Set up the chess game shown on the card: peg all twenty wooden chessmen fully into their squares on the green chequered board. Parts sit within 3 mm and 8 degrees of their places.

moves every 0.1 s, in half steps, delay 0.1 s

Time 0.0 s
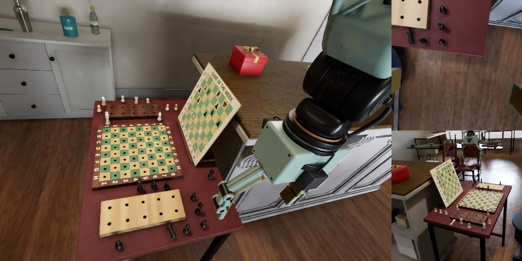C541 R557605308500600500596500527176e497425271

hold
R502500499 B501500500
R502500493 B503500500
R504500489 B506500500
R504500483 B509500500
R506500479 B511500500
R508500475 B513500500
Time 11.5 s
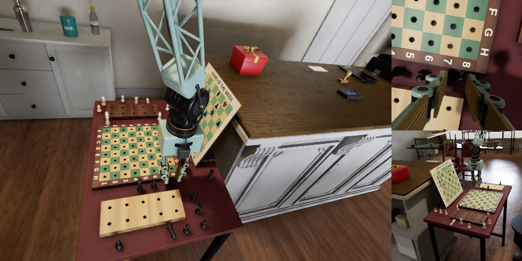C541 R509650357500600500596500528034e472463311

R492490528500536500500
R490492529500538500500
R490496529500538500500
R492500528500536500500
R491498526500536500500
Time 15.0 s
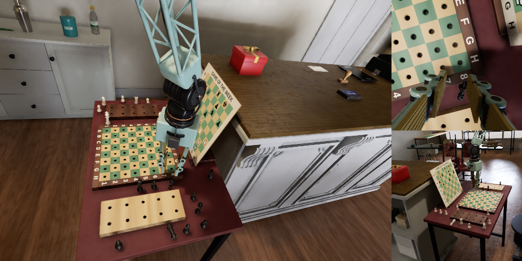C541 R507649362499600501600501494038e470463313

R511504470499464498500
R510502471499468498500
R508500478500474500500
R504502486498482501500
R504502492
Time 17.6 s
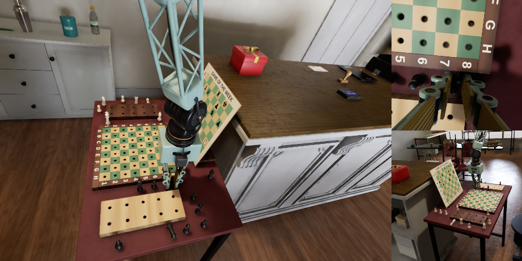C541 R509659355500600500597500524019e476467315

R497452505500494500504
R495456509498486501500
R494468518498478501500
R491482523498470501500
R489492527500464500500
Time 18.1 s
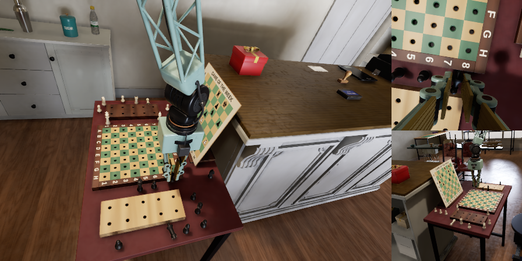C541 R508648358500600500594500535018e470462312

R489496530500462500500
R490500529500464500500
R489502527501464502500
R489500527503462500500
R489500527503462500500
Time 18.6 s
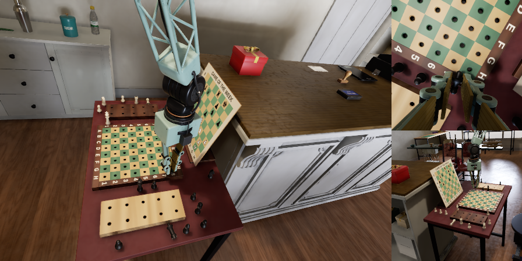C541 R506647365500600499578501562018e468463315

R489500527502464499500
R489500527501464502500
R489500527501466502500
R491500526501468502500
R491500521502474499500
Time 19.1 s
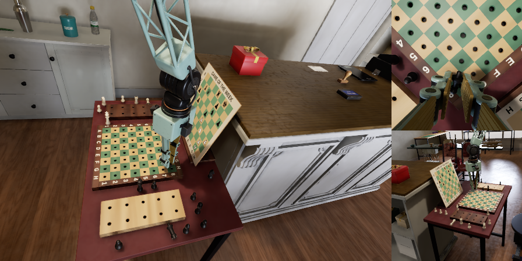C541 R503647372500600500553500585018e466465318

R496500514502482499500
R498500507
hold
hold
R500500500500506500500
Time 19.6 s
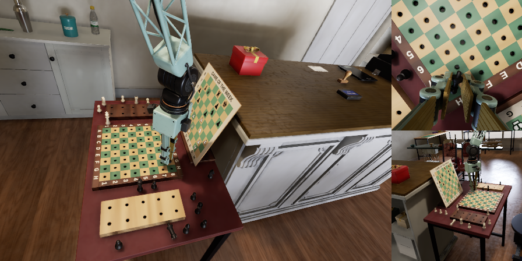C541 R502647375500600500541500591018e465465320

R500502500500514500500
R500504500500522500500
R500506500500528500500
R500508500500530500500
R500510500500528500500
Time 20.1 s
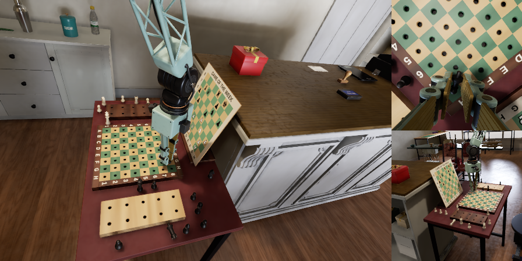C541 R502648375500600500556500583018e465466321

R500514500500520500500
R500518500500512500500
R500520500
R500518500500502500512
R500510500500500500500
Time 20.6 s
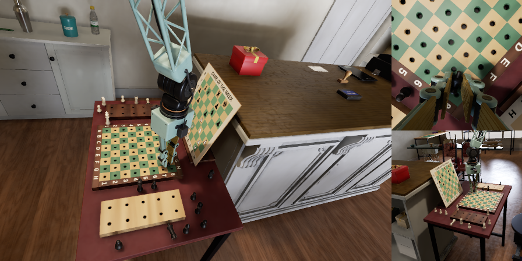C541 R502652375500600500567500574018e467468322

R500504500
hold
R500498500
R500486500
R500472500
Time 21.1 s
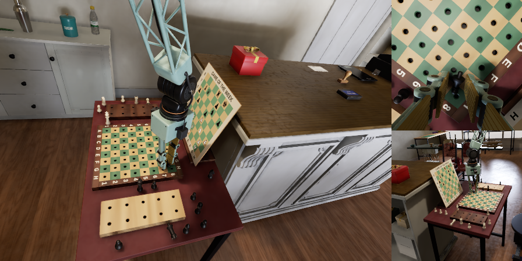C541 R502653376500600500567500574030e467469323

R500460500
R500458500
R500464500
R500474500
R500486500
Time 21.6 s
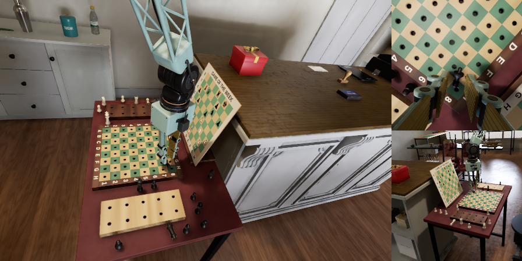C541 R502644375500600500567500574030e464463318

hold
hold
hold
R502494499505502506500
R502486499510502512500
